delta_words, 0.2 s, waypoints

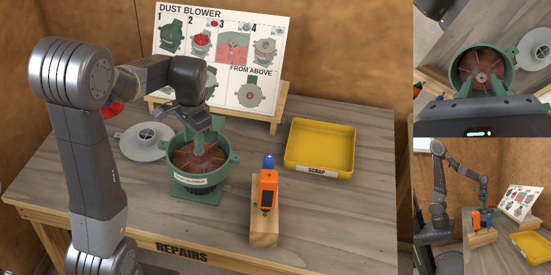R -56 819 811, 0 100 0, -59 0 80, 40. Base. Camera 997, -2 70 71, 100 3 0

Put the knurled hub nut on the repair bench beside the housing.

R right 11 down 1 away 6 cw 5 B500500500
